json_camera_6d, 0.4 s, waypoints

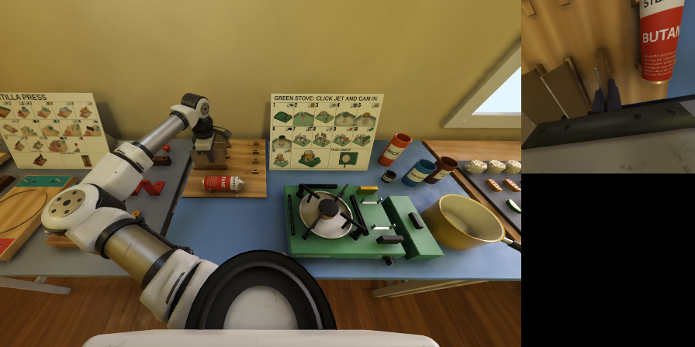R -194 -59 693, 0 64 77, 1 77 -64, 2. Base. Head 0 50. Camera 569, 0 -64 -77
{"arm": {"position": [-0.194, -0.059, 0.693], "rotation": [1.000, -0.006, 0.003, 0.006, 0.769, -0.639], "gripper": 0.002}, "base": [0.000, 0.000, 0.000], "head": [0.001, 0.872]}

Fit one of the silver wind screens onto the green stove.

{"arm": {"position": [-0.065, -0.070, 0.594], "rotation": [0.926, -0.279, 0.252, 0.376, 0.712, -0.593], "gripper": 0.000}, "base": [0.000, 0.000, 0.000], "head": [0.001, 0.872]}
